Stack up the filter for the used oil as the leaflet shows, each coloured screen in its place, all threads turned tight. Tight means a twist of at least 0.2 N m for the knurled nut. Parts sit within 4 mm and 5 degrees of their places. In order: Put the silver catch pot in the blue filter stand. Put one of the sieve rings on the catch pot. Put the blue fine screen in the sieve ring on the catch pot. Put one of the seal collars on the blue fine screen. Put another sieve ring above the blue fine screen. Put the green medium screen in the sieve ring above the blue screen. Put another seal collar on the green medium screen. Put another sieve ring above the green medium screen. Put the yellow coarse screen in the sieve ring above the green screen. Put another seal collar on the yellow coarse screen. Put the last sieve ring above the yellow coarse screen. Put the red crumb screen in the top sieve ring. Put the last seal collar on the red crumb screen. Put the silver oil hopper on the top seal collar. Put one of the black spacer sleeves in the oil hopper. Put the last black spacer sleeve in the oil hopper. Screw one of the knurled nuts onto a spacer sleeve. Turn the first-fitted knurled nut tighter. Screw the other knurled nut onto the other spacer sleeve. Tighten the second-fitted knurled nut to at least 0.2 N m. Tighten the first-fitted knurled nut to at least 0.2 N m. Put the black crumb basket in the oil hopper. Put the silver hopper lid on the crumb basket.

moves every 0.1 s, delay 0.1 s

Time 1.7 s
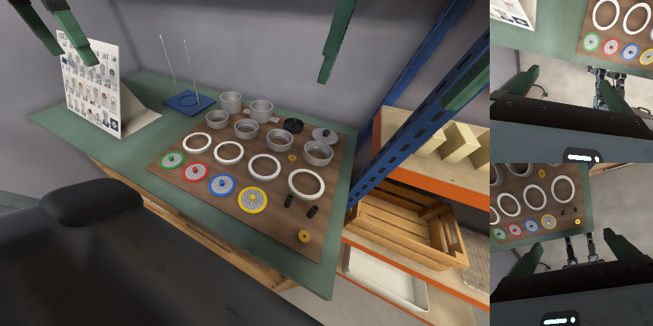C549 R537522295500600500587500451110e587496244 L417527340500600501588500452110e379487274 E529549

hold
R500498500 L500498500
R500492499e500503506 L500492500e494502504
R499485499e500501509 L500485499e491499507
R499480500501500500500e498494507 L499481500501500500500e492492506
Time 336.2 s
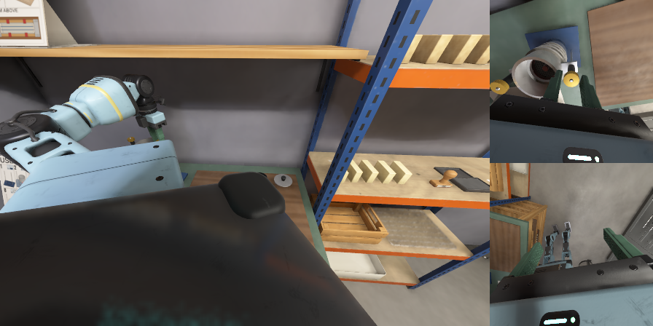C538 R614532212500600500544500410110e589505146 L409588397500600500587500451032e393544322 E564538

L500500500500447499500
L500500500500447499500
L500500500500447500500e500501501
L500500500500447500500
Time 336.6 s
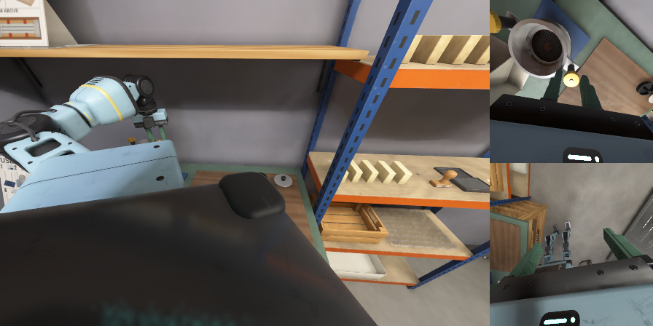C538 R614532212500600500544500410110e589505146 L409589397500600500596500529032e393544322 E564538

L500500500500448499500
L500500500500447500500
L500500500500447500500e501500501
L500500500500447499500
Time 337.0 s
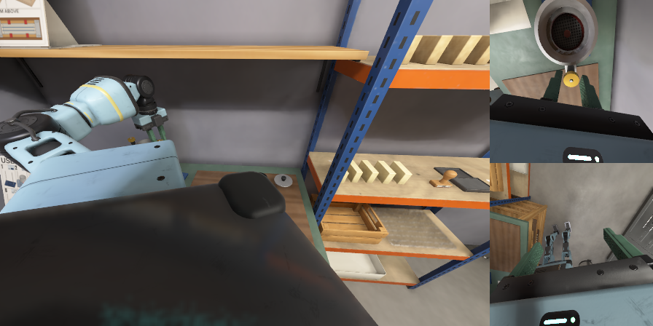C538 R614532212500600500544500410110e589506146 L409589397500600500536500593032e393544322 E564538

L500500500500447499500
L500500500500447500500
L500500500500448500500e500500501
L500500500500447500500
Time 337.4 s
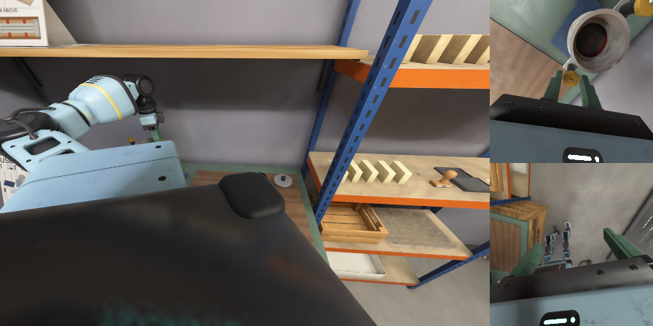C538 R614532212500600500544500410110e589505146 L409588397500600500457500590032e393543322 E564538

L500500500500459500500
L500500500500481500500
hold
hold
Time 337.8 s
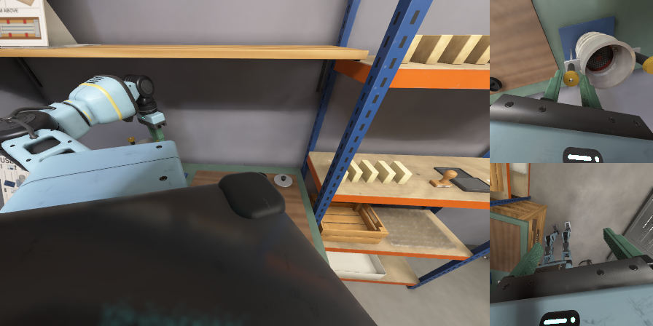C538 R614532212500600500544500410110e589505146 L409589397500600500416500554032e393543322 E564538

L500500500500500500468
hold
hold
hold
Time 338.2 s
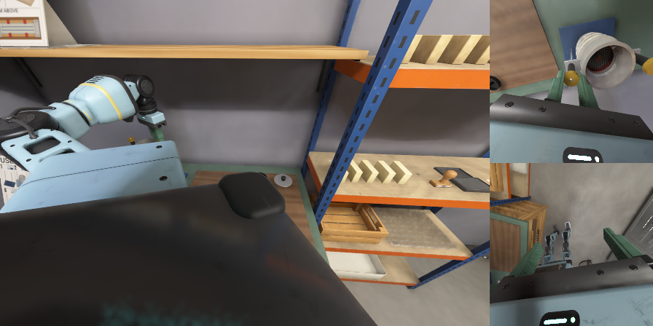C538 R614532212500600500544500410110e589505146 L409588397500600500415500552025e393543322 E564538

L500500500500504500500
L500500500500524500500
L500500500500544500500e500504501
L500500500500552500500
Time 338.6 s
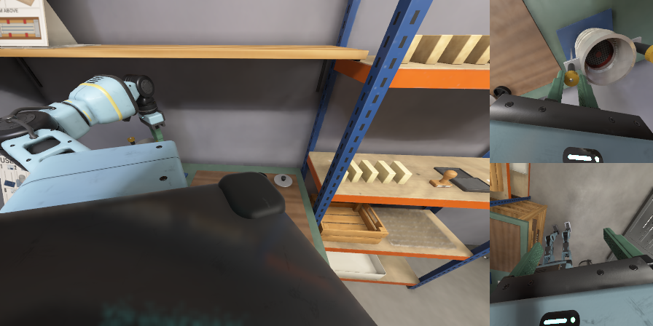C538 R614532212500600500544500410110e589505146 L409588397500600500430500572025e393543322 E564538

L500500500500551500500
L500500500500539500500
L500500500500526500500
L500500500500520500500
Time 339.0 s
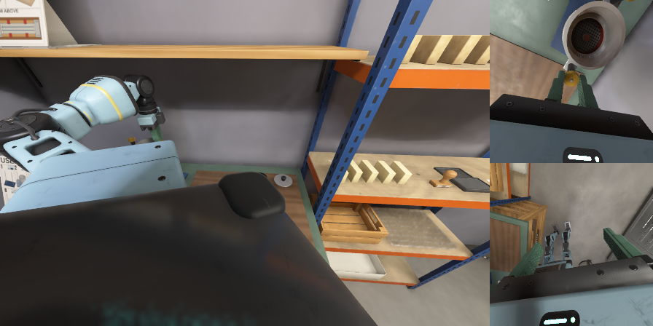C538 R614532212500600500544500410110e589505146 L409589397501600500489500599025e393544322 E564538

L500500500500518500500
L500500500500518500500
L500500500500518500500e500503500
L500500500500518500500
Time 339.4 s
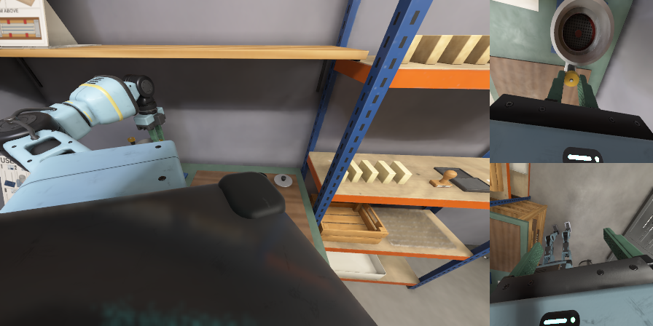C538 R614532212500600500544500410110e589505146 L409589397501600500517500599025e393544322 E564538

L500500500500518500500
L500500500500518500500
L500500500500518500500
L500500500500519500500
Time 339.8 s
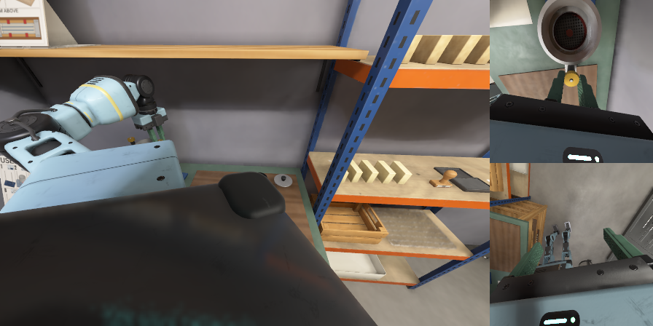C538 R614532212500600500544500410110e589505146 L409589397501600500543500590025e393544322 E564538

L500500500500519500500
L500500500500518500500
L500500500501518500500
L500500500501518500500
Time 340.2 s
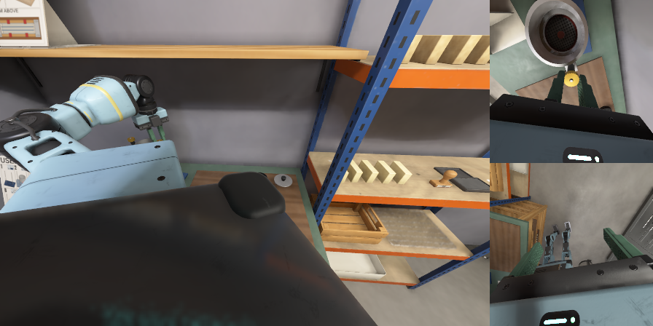C538 R614532212500600500544500410110e589505146 L409589397501600500566500575025e393544322 E564538

L500500500500518500500e500503501
L500500501500518500500
L500500501500521500500
L500500500500533500500
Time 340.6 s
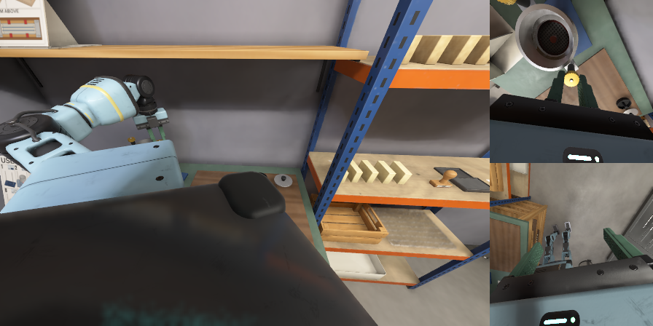C537 R614532212500600500544500410110e589505146 L409589397500600500584500554024e393545322 E564538

L500500500500547500500
L500500500500553500500e500503500
L500500500500495500500
hold
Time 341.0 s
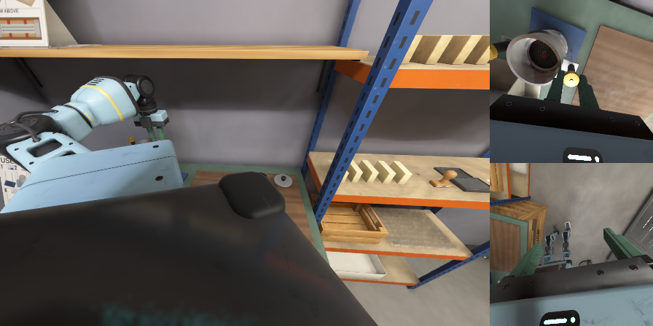C538 R614532212500600500544500410110e589506146 L409589397501600500600499498026e393545322 E564538

hold
hold
hold
L500500500500512500500
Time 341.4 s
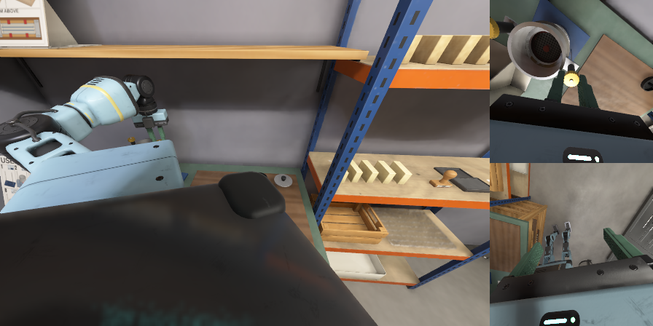C538 R614532212500600500544500410110e589506146 L409589397500600500597500523025e393545322 E564538

L500500500500522500500
L500500500500516500500
hold
hold
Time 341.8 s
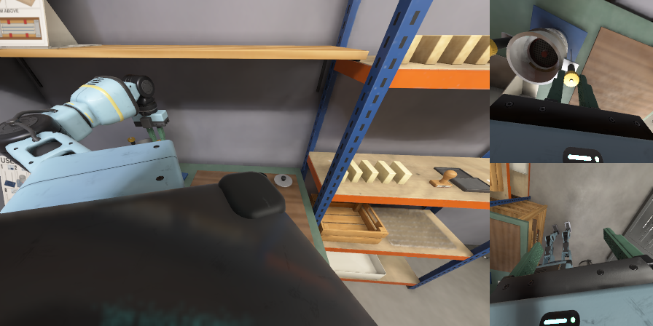C538 R614532212500600500544500410110e589506146 L409589397501600500600500503025e393545322 E564538

L500500500500507500500
L500500500500513500500
L500500500500510500500
hold
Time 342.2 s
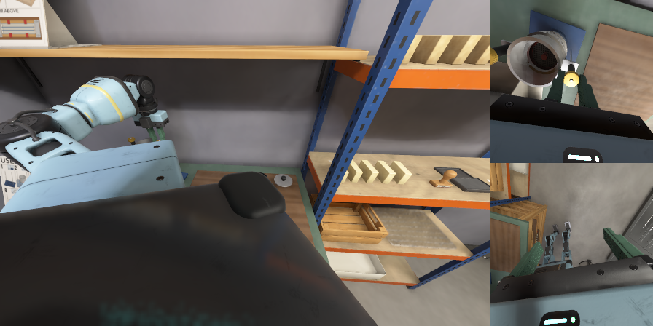C538 R614532212500600500544500410110e589506146 L409589397500600500600500491025e393545322 E564538

hold
L500500500500507500500
L500500500500513500500
L500500500500509500500
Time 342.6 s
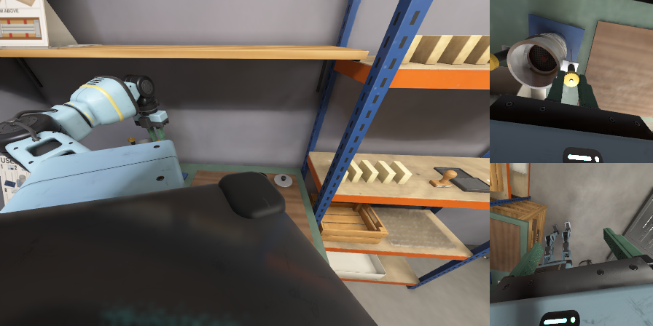C538 R614532212500600500544500410110e589506146 L409589397500600500598500483025e393545322 E564538

hold
hold
L500500500500501500518
hold
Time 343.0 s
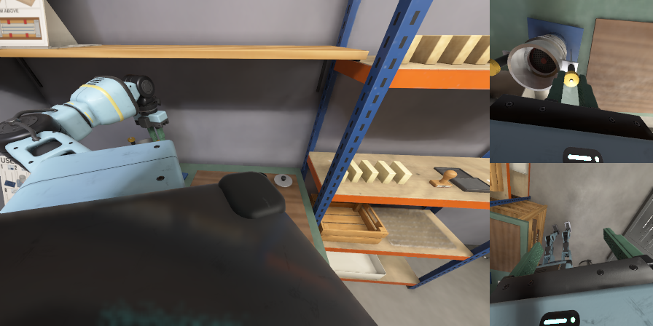C538 R614532212500600500544500410110e589506146 L409589397500600500598499478024e393545322 E564538

hold
hold
L500498500
L503489500
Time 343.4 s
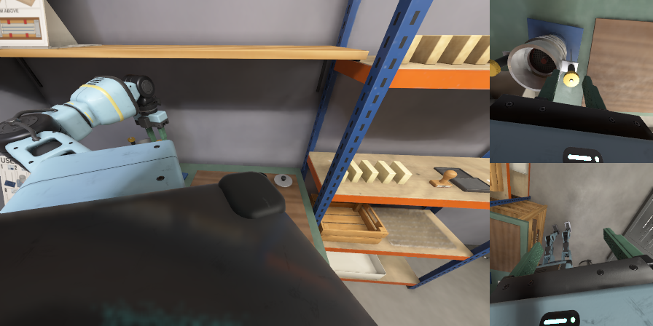C538 R614532212500600500544500410110e589506146 L409589397500600500597499478043e393545322 E564538

L508481500500500500488
L522484501
L537492502e507488510
L548500502e510488514
